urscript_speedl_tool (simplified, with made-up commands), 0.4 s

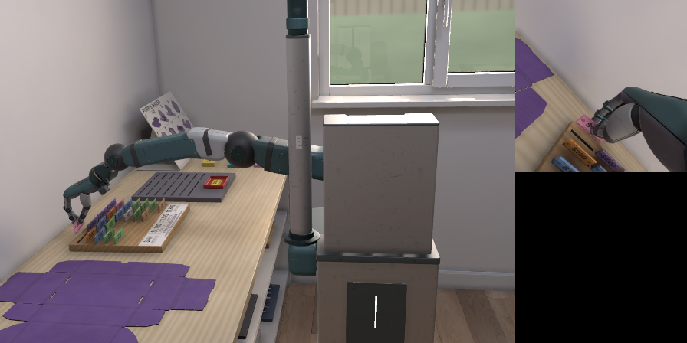R -546 604 1480, -15 98 11, -98 -16 11, 0, tips 15 40 124, 24 53 126, 6 54 125. Base. Camera 698, -1 31 95, 100 4 0

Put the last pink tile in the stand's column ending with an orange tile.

speedl(in_tool([-0.011, -0.007, 0.013, -0.01, 0.00, 0.02]), a=5)
rq_move(255)
set_thumb([0.000, 0.000, 0.000])
set_index([0.000, 0.000, 0.000])
set_middle([0.000, 0.000, 0.000])
set_base([0.001, 0.000, 0.000])
